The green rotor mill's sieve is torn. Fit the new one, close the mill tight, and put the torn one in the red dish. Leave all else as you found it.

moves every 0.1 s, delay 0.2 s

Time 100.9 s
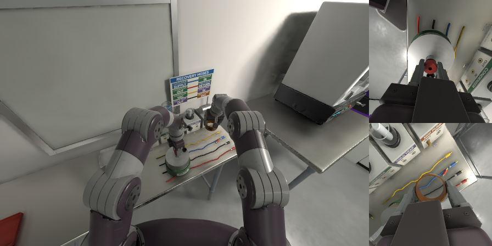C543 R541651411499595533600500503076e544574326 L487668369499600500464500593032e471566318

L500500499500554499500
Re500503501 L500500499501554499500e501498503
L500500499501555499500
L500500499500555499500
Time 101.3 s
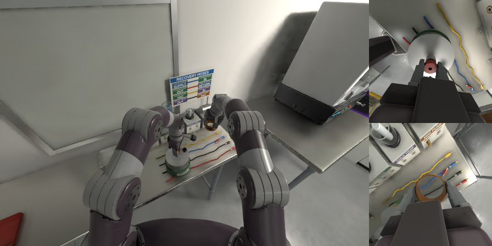C543 R541651411499595533600500503076e543574326 L487668369499600500545500589032e471567318

L500500499500554499500
L500500499500554499500
L500500499500554499500
L500500499500555499500
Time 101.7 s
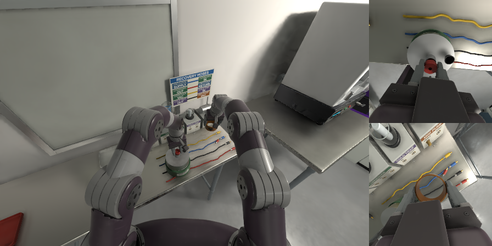C543 R541652411499594533600500503076e543575326 L487669369499600500596501527032e471566318

L500500499500555499500
L500500499500554499500
L500500499500555498500
L500500499500554498500
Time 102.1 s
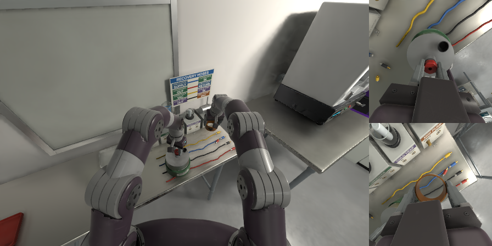C543 R541652411499594533600500503076e543575326 L487669369499600500585501447032e471566318

L500500499500554499500
L500500499500555499500
L500500499500554499500
L500500499500555499500
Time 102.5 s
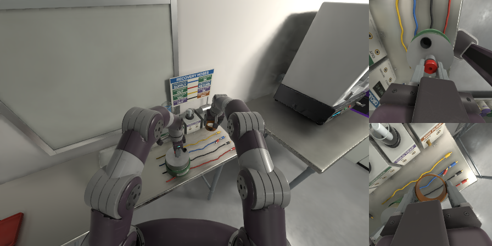C543 R541652411499594533600500503076e543575326 L487669369500600500518500402032e471566318

L500500499500555499500
L500500499500554499500
L500500499500555499500
L500500499500555499500
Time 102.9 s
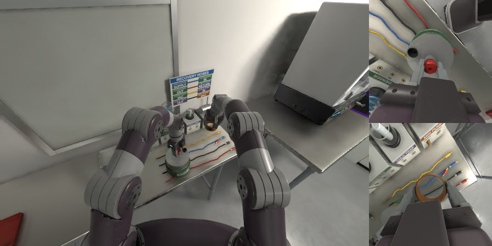C543 R541652411499594533600500503076e544575326 L487669369500600500439500421032e471566318

L500500499501554499500
L500500499501551499500
L500500499500532499500
hold
